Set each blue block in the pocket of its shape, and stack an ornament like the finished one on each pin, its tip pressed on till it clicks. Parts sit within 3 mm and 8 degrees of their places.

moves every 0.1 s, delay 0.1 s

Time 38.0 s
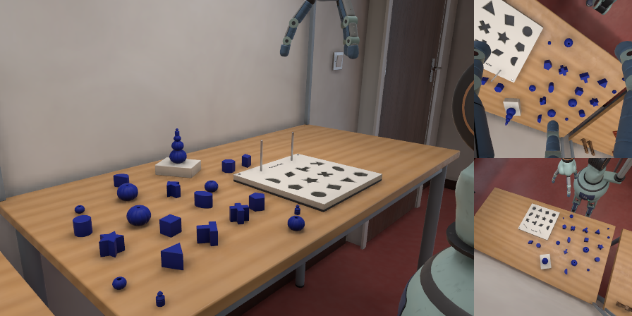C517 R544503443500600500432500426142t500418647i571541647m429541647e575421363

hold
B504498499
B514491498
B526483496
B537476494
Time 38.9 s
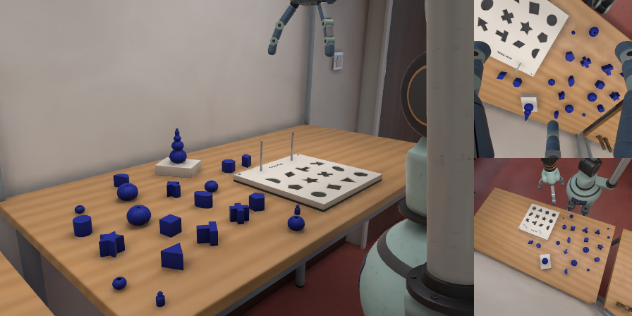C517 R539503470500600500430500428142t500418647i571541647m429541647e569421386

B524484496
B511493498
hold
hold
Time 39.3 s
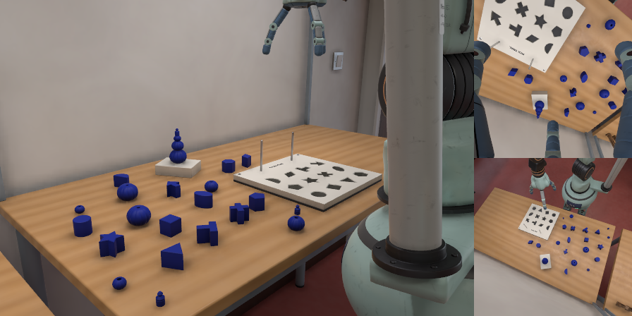C517 R538503481500600500430500429142t500418647i571541647m429541647e566421400

hold
hold
hold
hold
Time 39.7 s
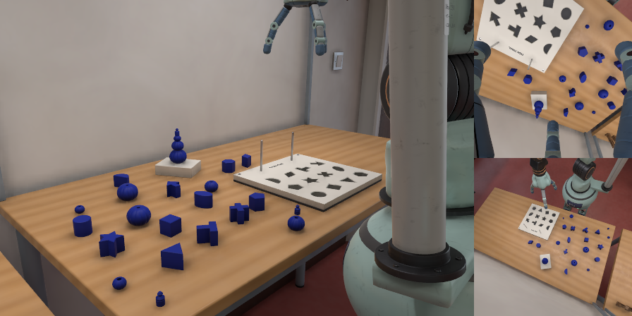C517 R538503480500600500430500429142t500418647i571541647m429541647e566421399

hold
R497505503t500509500i492495500m508495500
R493511508t500512500i490494500m510494500
R490515510t500511500i491495500m509495500
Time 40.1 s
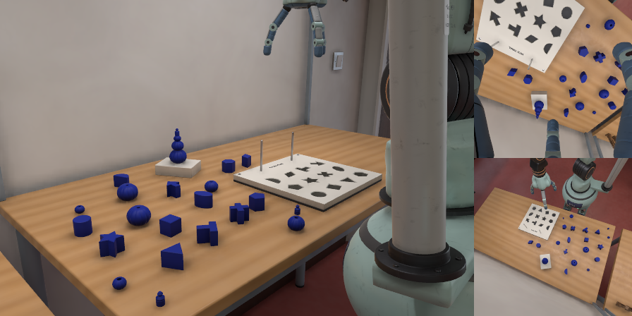C517 R537505481500600500430500429136t500423647i566538647m434538647e565421400

R489516510500501500500t500508499i491495499m509495499
R488519512t500506500i491495500m509495500
R486522514500502500500t500505500i491495500m509495500
R485523515t500506500i490494500m510494500
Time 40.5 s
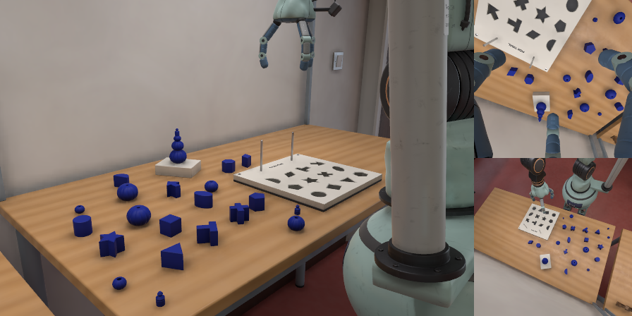C517 R532512486501600500429500430111t500435647i554531647m446531647e563422407

R485523516501502501500t500507500i490494500m510494500
R485523515501502501500t500508500i490494500m510494500
R484524515500502500500t500508500i490494500m510494500
R484524516500503500500t500508500i490494500m510494500
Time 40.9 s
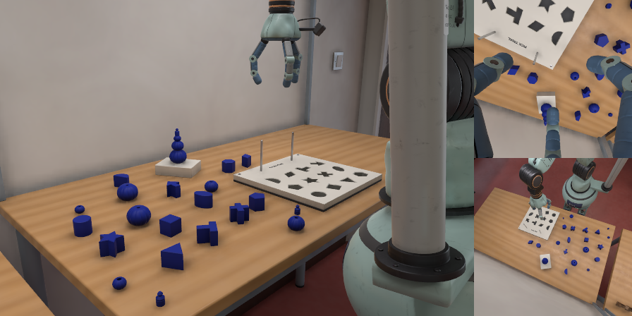C517 R525523492500600500427500432087t500443647i543525647m457524647e558425417

R485524516t500508500i490494500m510494500
R485524515501502501500t500508500i495498500m505498500
R485524515501502501500t500511500i496498500m504498500
R485523515501503500500t500512500
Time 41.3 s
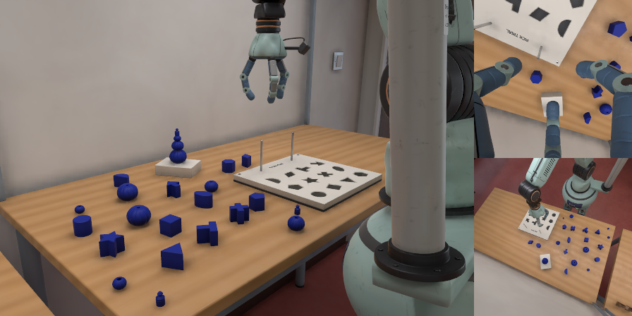C517 R519533499500600500424500434066t500453647i533519647m467519647e552430428

R484524515t500506499i489494497m511494497
R484524515500502500500t500504500i499499500m501499500
R485524515500502501500t500502500
R485524516500503501500
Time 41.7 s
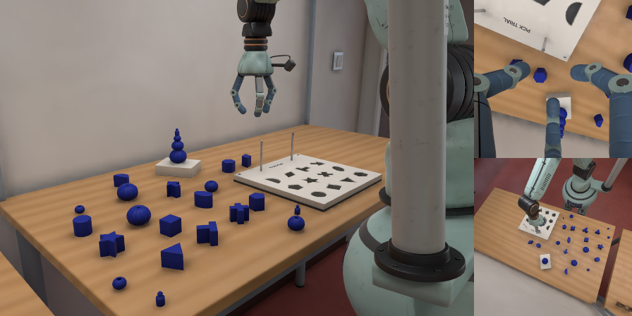C517 R512544506501600500422500437052t500463646i528516646m472516646e546436437

R485524515i502501500
R485524515501502500500
R485524515501502500500
R485524514501502501500
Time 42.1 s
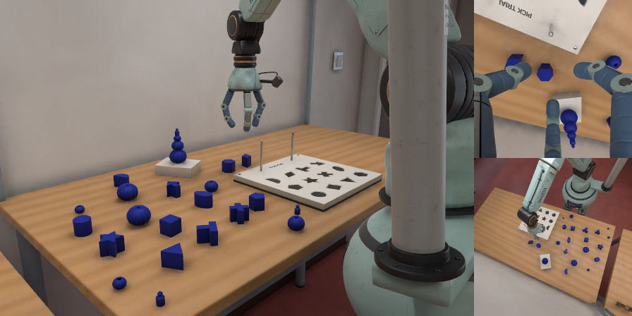C517 R505554512501600500420500440055t500464647i531518647m469518647e541444446

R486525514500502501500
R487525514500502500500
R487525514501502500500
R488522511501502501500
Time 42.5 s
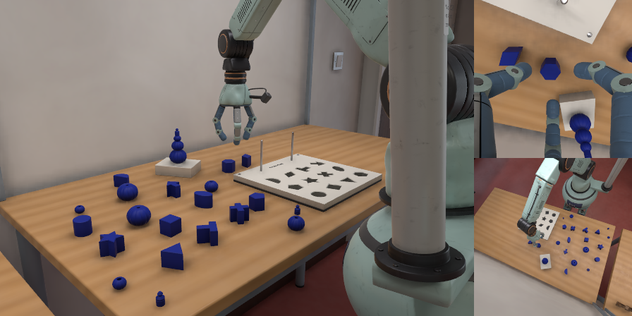C517 R499565518500600499418500442055t500464647i531518646m469518647e535453454

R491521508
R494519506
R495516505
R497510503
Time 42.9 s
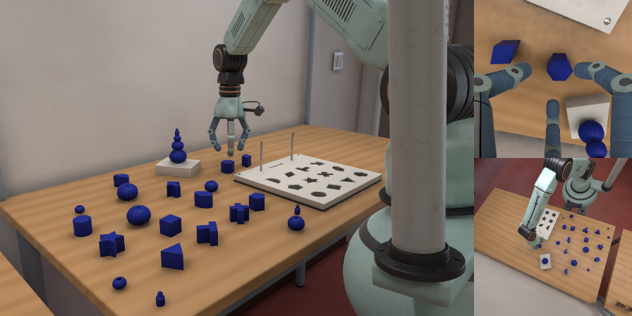C517 R496574522500600500418500443055t500464647i531518646m469518647e532461459

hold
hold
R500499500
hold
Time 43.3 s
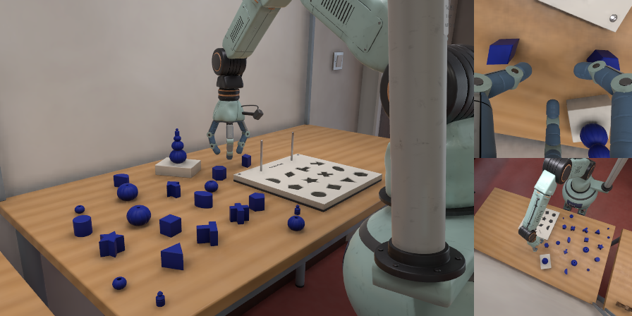C517 R495576522500600500418500443055t500464647i531518646m469518647e531463460

hold
R497496492500501500500
R494492482500502500500
R491493472500503499500
R489499466500504499500
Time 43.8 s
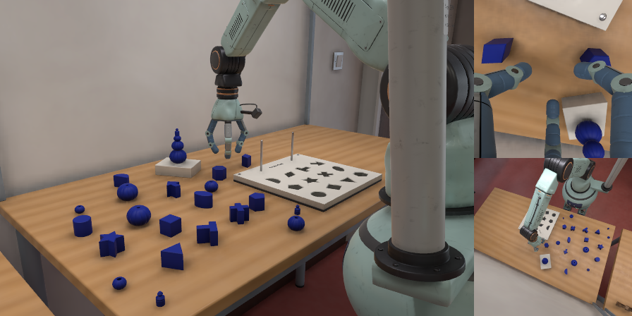C517 R494574519499600500417500445055t500464647i531518646m469518647e531460458

R489505469500503500500
R492509477499502500500
R496507489
hold
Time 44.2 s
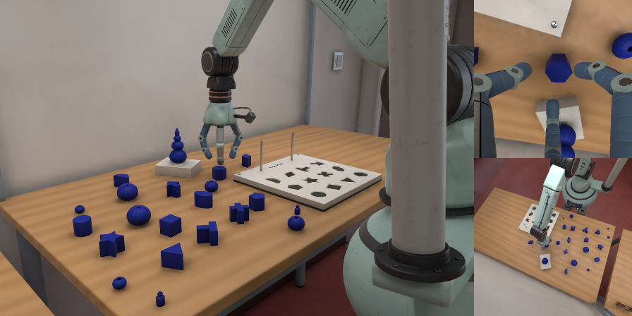C517 R490575506500600500414500448055t500464647i531518646m469518647e528456452

R500500500
hold
Rt500505500i496498500m505497500
R500504500
R499508500500501500500t500505500i496498500m505497500
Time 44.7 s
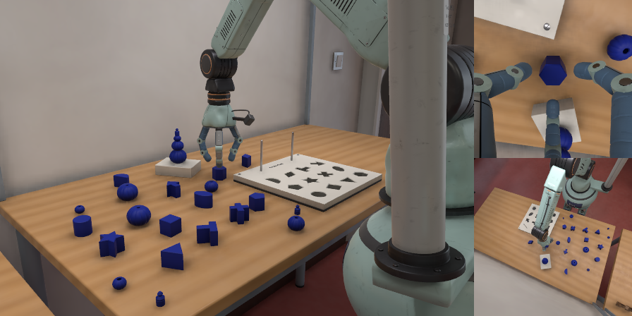C517 R489576505500600500414500448054t500465647i530517646m470517647e528456452

R499512500t500505500i496498500m505497500
R500513500t500505500i496498500m505497500
R500511500t500505500i496498500m505497500
R500507500t500505500i496498500m505497500
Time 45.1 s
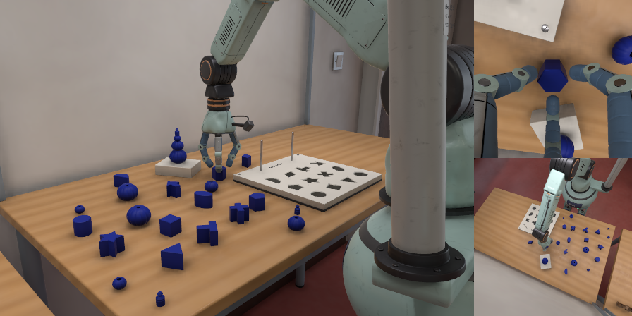C517 R489580505500600500414500449042t500471647i526515646m475514647e527459453

R500504500t500505500i496498500m505497500
Rt500505500i496497500m505497500
Rt500499500i499499500m501500499
Rt500503498i496498498m505497497
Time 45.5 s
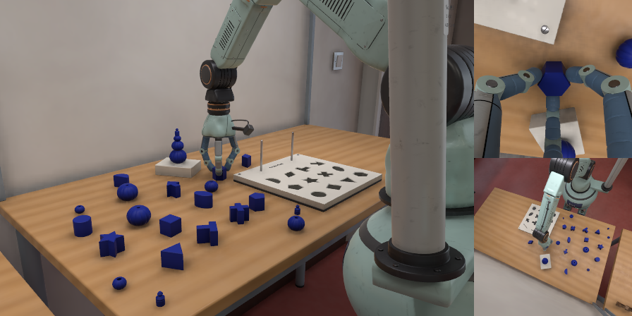C517 R489583506500600500414500449031t500477647i522513647m481511648e526460454

R500499500t500507497i492495496m509495495
R500491500t500510496i489494495m512493494
R501479500t500508497i491495496m510494496
R506465499t500506498i493496497m508495497
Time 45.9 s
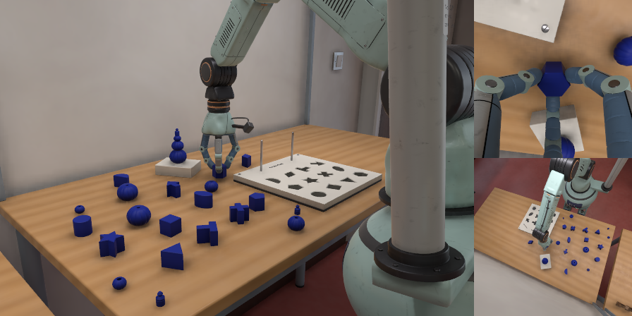C517 R489580505500600500414500449029t500478646i521512646m482511646e526459453

R511456499
R520453499
R529455499500500500500t500507498i491495497m509494496
R538461499t500508497i490495496m511494495
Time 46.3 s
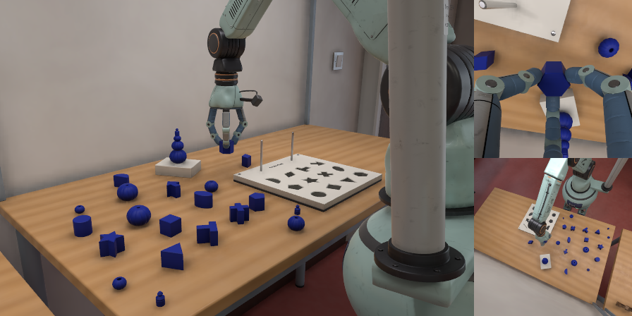C517 R496561505500600500414500449029t500477646i521512646m482510646e533448447

R544469498i490494496m511493495
R550477498
R553483498t500508497
R555489498
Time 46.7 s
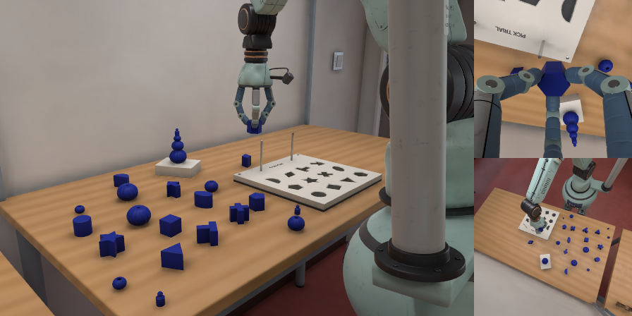C517 R515549504499600500414500449029t500478646i521512646m482510646e545438440

R555493499
R555497499
R555501498
R556503498
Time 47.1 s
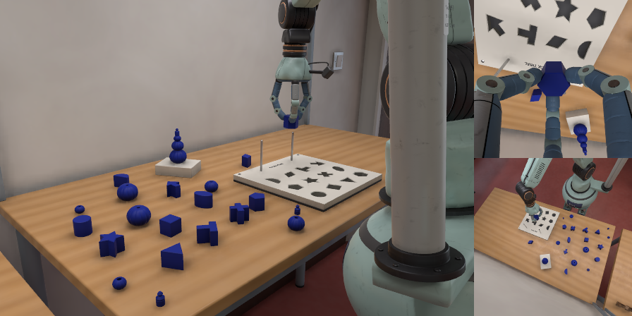C517 R539546504499600500414499449029t500478646i521512646m482510646e555432435

R556506499
R554510499
R554515498
R550521498
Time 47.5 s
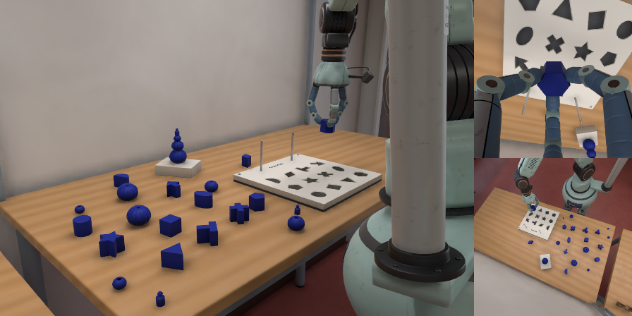C517 R564549503499600500414499449029t500478646i521512646m482510646e562431435

R547528499
R538537500
R528543499
R516540500
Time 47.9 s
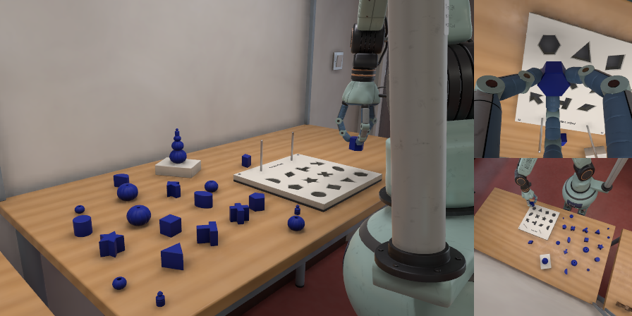C517 R582563502499600500414499449029t500478646i521512646m482510646e569435443

R508532500
R502518500
R500506500
Rt500507497i491495496m508494496
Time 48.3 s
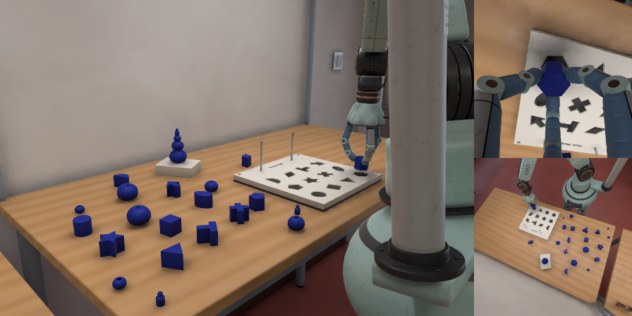C517 R585574502500600500414500449029t500478646i521512646m482510646e572441452

Rt500506497i493496497m507495497
R500500500
R500503499
R500505498500501500500t500506498
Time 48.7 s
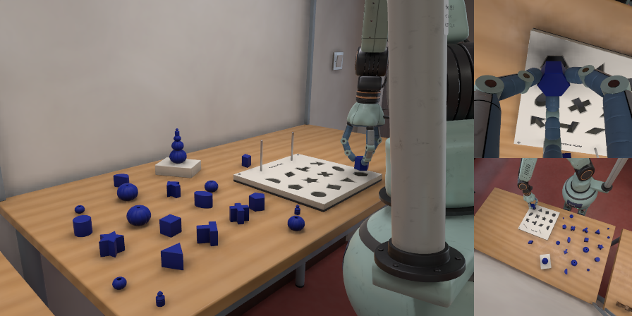C517 R585574502500600500414500449029t500477646i521512646m481510647e572441452

R499506499
R499507500
R500508500
R500507500
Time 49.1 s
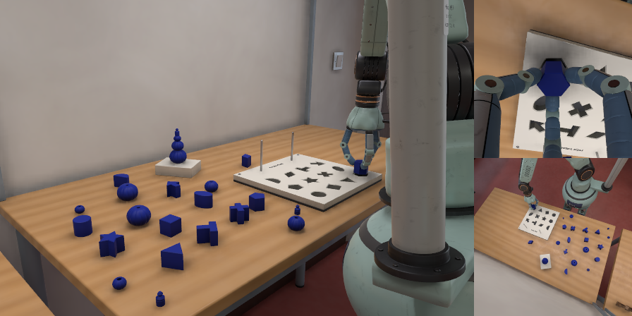C517 R585577502500600500413500450029t500477646i521512646m481510647e572442454

R500507500
R500507500
R500507500
R500505500
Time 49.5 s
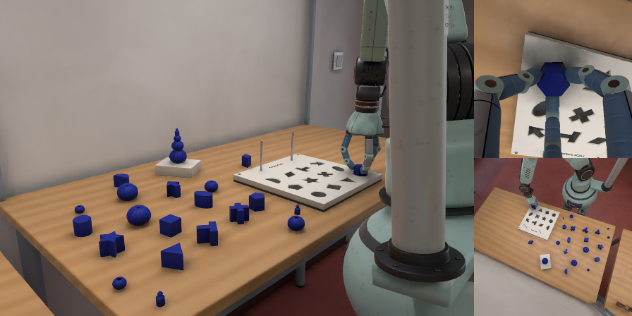C517 R585580502500600500413500450029t500477646i521512646m481510647e572444456

R500502500
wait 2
Rt500503499i497498499m504498499
Rt500501500i499500500m501500500
Rt500498500i502501500m498501500
R500500500t500496500i504502500m496502500
Rt500489500i509505500m489507500
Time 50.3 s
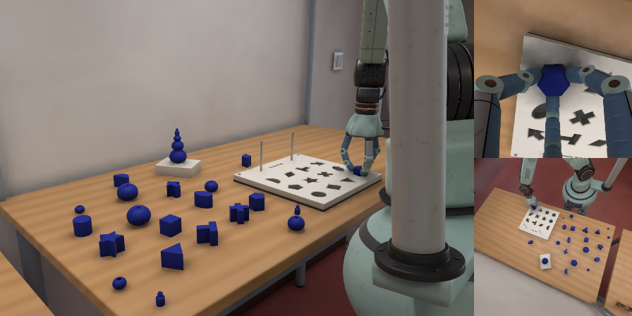C517 R585581502500600500413500450032t500476647i522513646m480511647e572445456

R500498500t500488500i510506500m488507500
R500488500t500492500i506504500m491506500
R499476498
R494465494
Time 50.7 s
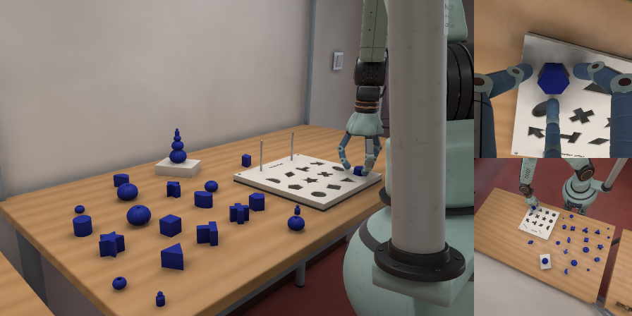C517 R585579502500600500413500450055t500464647i531518646m469517647e572443455

R486458489
R476461482500501500500
R468469475
R462477472499501500500
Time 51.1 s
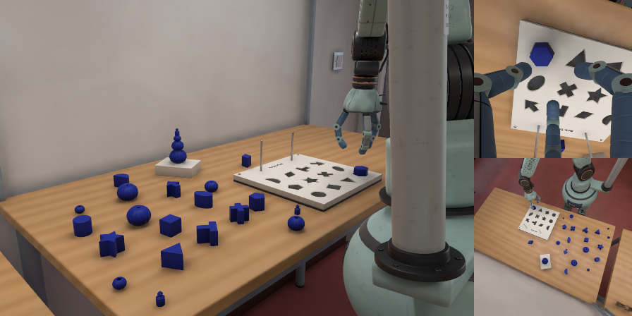C517 R579563497500600501413501451057t500464647i531518646m468519647e568434441

R460483470
R459489469499501501500
R459493468
R458495468499501501500
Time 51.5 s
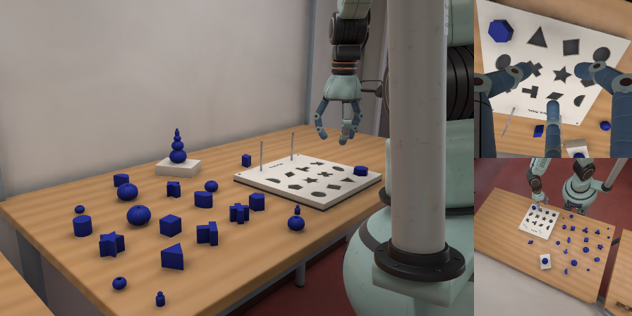C517 R562555484500600501412501452057t500464647i531518646m468519647e562427425

R458497468
R457500468499501501500
R458501469
R457503469499501501500
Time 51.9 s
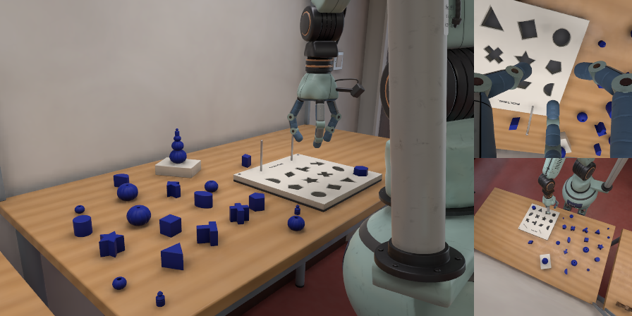C517 R544553470501600501412501453057t500464647i531518646m468519647e560424415

R457504468
R457507468500501501500
R458510468500502501500
R458515469
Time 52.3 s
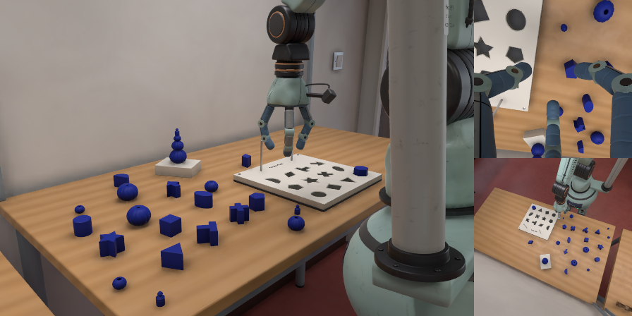C517 R526555457501600501411501454057t500464647i531518646m468519647e557424412

R460520471499501501500
R465528474
R471535478499501501500
R481536486
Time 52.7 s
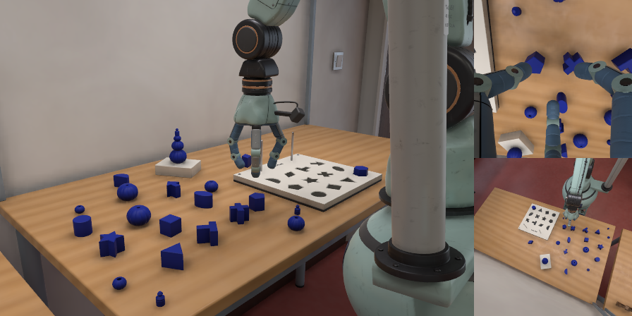C517 R509563444501600501410501456057t500464647i531518646m468519647e547427416

R490531493
R496518497
hold
hold
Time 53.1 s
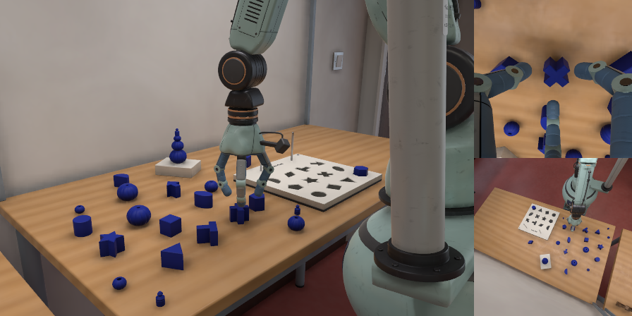C517 R503576440501600500410501457057t500464647i531518646m468519647e535433421

hold
R499505500t500505500i496497500m505497499
R498510499
R498513498t500505500m505497500
